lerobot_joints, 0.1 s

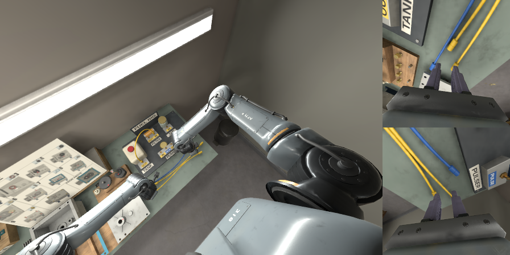R joints 69 19 -125 85 -65 -23 -89, 364 -214 51, -1 -32 -95, 95 -30 9, 28. L joints 62 23 -118 91 -62 -38 -94, 353 174 46, 13 22 -97, -96 -23 -18, 28. Torso joints 671. Base. Camera 205 -40 919, 31 -27 -91, -67 -75 0
{"right_j1.pos": 68.6, "right_j2.pos": 18.6, "right_j3.pos": -125.4, "right_j4.pos": 85.1, "right_j5.pos": -65.5, "right_j6.pos": -22.7, "right_j7.pos": -88.5, "right_grip.pos": 30, "left_j1.pos": 62.4, "left_j2.pos": 22.7, "left_j3.pos": -117.9, "left_j4.pos": 91.5, "left_j5.pos": -62.0, "left_j6.pos": -37.8, "left_j7.pos": -93.9, "left_grip.pos": 29, "t1.pos": 671.1, "forward.pos": 0.0, "left.pos": 0.0, "turn_left.pos": 0.0}

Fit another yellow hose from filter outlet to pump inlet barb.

{"right_j1.pos": 66.5, "right_j2.pos": 13.8, "right_j3.pos": -126.9, "right_j4.pos": 81.7, "right_j5.pos": -72.1, "right_j6.pos": -21.1, "right_j7.pos": -86.9, "right_grip.pos": 30, "left_j1.pos": 61.9, "left_j2.pos": 17.4, "left_j3.pos": -118.7, "left_j4.pos": 86.9, "left_j5.pos": -70.0, "left_j6.pos": -34.3, "left_j7.pos": -94.5, "left_grip.pos": 29, "t1.pos": 671.1, "forward.pos": -0.1, "left.pos": 0.1, "turn_left.pos": 0.0}
